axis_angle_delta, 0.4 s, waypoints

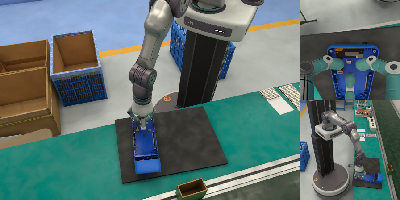R 506 -36 779, 6 -1 -100, -7 100 -1, 21, tips 0 -18 111, 15 9 111, -15 8 111. Camera 930 231 1486, -57 -32 -76, -49 87 0

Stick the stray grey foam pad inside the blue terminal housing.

position: -1.1 -0.1 6.5; rotation: -0.97 -0.11 -0.22 0.3; gripper: 4.4; thumb: 0.0 -1.1 0.0; index: 1.0 0.6 0.0; middle: -1.0 0.6 0.0
